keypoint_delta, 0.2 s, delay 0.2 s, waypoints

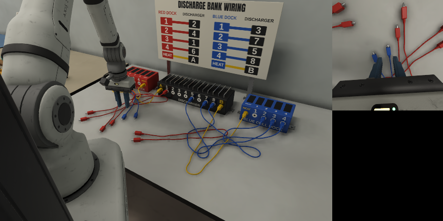R -200 488 788, 0 100 -1, -95 0 30, 26. Base. Camera 1316, -2 56 83, 100 4 0

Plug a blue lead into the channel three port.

R495500497500500502499500499 B500500500
